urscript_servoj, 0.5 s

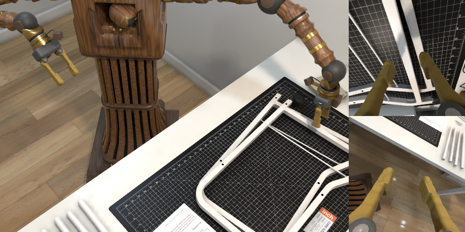R joints 68 72 113 146 68 50 19, 371 -138 968, 46 61 -65, 84 -54 9, 49. L joints 123 60 -6 50 -26 -53 6, 390 734 836, 8 8 -99, -77 64 -1, 45. Torso joints 345. Camera 1299 251 1878, -65 -2 -76, -5 100 1
servoj([1.1887, 1.2648, 1.9669, 2.5533, 1.1819, 0.8706, 0.3304]) # right
rq_move(129) # right
servoj([2.1497, 1.0484, -0.1036, 0.8685, -0.4528, -0.9244, 0.1122]) # left
rq_move(139) # left
set_torso([0.345])

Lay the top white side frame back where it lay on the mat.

servoj([1.1885, 1.2646, 1.9667, 2.5715, 1.1839, 0.8699, 0.3286]) # right
servoj([2.7665, 0.9027, -0.5235, 1.2550, -0.5517, -0.9542, 0.2311]) # left
rq_move(109) # left
